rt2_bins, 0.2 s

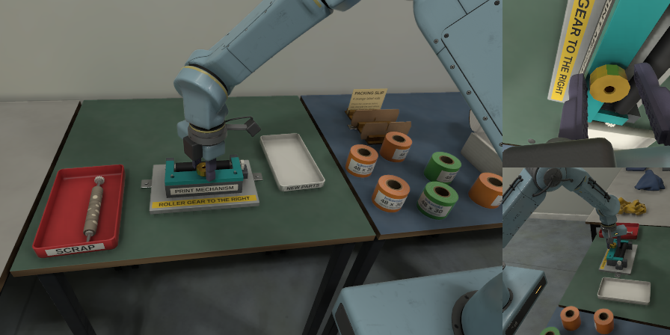R 436 398 75, -1 -1 -100, 87 50 -1, 38. Camera -63 432 510, 75 -18 -64, -18 -98 7

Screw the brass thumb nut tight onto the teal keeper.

0 130 126 128 128 128 166 230
